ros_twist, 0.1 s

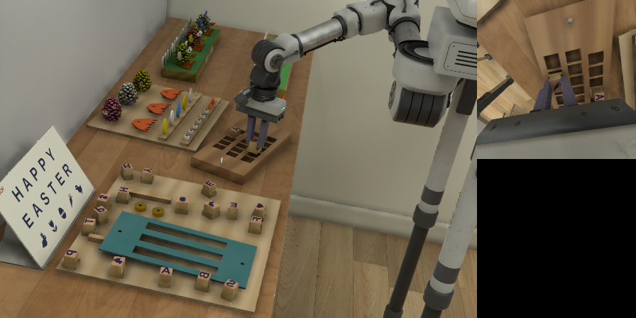R 571 -161 866, 0 0 -100, 95 -31 0, 20. Base. Camera 484 1402 1661, 7 -88 -48, -98 -15 13

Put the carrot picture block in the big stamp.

twist: {linear: {x: 0.000, y: 0.000, z: -0.055}, angular: {x: 0.00, y: 0.00, z: 0.00}}
gripper: {position: 0.010}
cmd_vel: {linear: {x: 0.000, y: 0.000}, angular: {z: 0.00}}
